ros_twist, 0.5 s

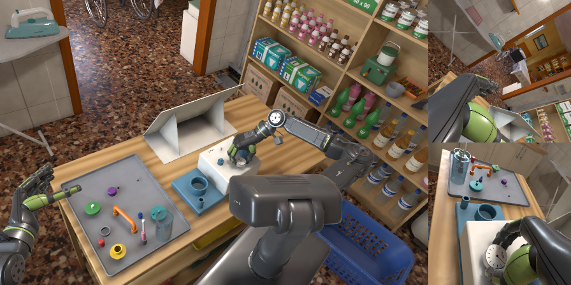R 340 -438 154, -10 11 -99, 70 71 1, 33, tips 16 20 124, 24 69 125, 6 68 125, -11 43 56, -22 42 51. L 484 161 432, 7 -100 0, -97 -7 25, 96, tips 15 12 123, 21 -106 124, 4 -106 125, -13 -107 122, -28 -104 102. Base. Camera -7 330 1060, 38 -60 -71, -75 -65 15

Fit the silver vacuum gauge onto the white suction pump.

right_twist: {linear: {x: 0.001, y: -0.001, z: 0.022}, angular: {x: 0.00, y: 0.00, z: 0.00}}
right_gripper: {position: 0.037}
right_thumb: {thumb_x: -0.004, thumb_y: -0.077, thumb_z: 0.026}
right_index: {index_x: 0.005, index_y: 0.041, index_z: 0.011}
right_middle: {middle_x: 0.001, middle_y: 0.040, middle_z: 0.014}
right_ring: {ring_x: 0.000, ring_y: 0.000, ring_z: 0.000}
right_little: {little_x: 0.000, little_y: 0.000, little_z: 0.000}
left_twist: {linear: {x: 0.000, y: -0.001, z: 0.000}, angular: {x: 0.00, y: 0.00, z: 0.00}}
left_gripper: {position: 0.096}
left_thumb: {thumb_x: 0.000, thumb_y: 0.000, thumb_z: 0.000}
left_index: {index_x: 0.000, index_y: 0.000, index_z: 0.000}
left_middle: {middle_x: 0.000, middle_y: 0.000, middle_z: 0.000}
left_ring: {ring_x: 0.000, ring_y: 0.000, ring_z: 0.000}
left_little: {little_x: 0.000, little_y: 0.000, little_z: 0.000}
cmd_vel: {linear: {x: 0.000, y: 0.000}, angular: {z: 0.000}}
